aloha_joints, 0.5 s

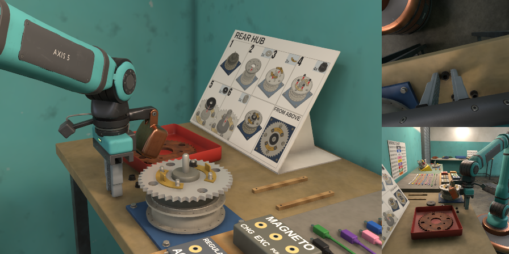R joints -40 -6 119 0 67 40, 449 328 15, 0 0 -100, 0 100 0, 22. Base. Camera 180 -513 438, 44 84 -32, 89 -46 0
[-0.701, -0.101, 2.081, 0.003, 1.161, 0.699, 0.20, 0.000, 0.000, 0.000]

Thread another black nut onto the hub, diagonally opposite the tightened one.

[-0.700, -0.101, 2.079, 0.003, 1.164, 0.699, 0.00, 0.000, 0.000, 0.000]
